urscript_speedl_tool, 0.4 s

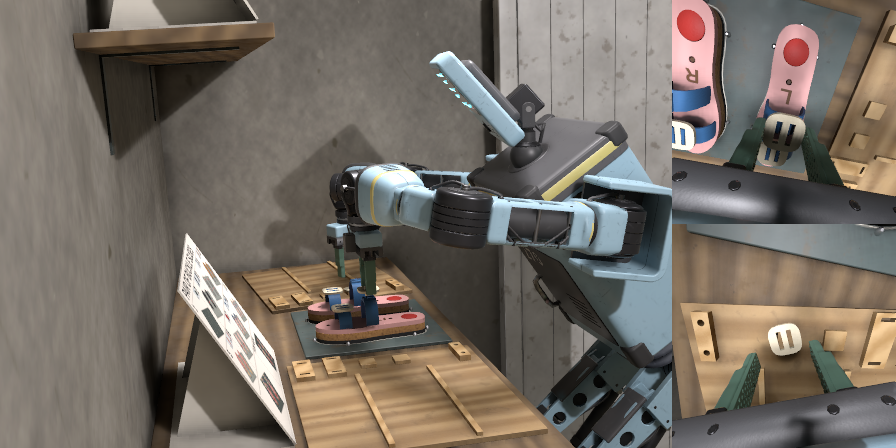R 11 489 1881, 0 100 0, -84 0 -54, 57. L 40 441 1556, 0 100 0, 16 0 -99, 42. Base. Camera 559, -1 19 98, 100 6 0

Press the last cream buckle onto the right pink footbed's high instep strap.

speedl(in_tool([0.000, -0.001, 0.005, -0.01, 0.00, 0.00]), a=5) # right
rq_move(123) # right
speedl(in_tool([0.000, 0.000, 0.000, 0.00, 0.00, 0.00]), a=5) # left
rq_move(176) # left
set_base([0.000, 0.000, 0.000])
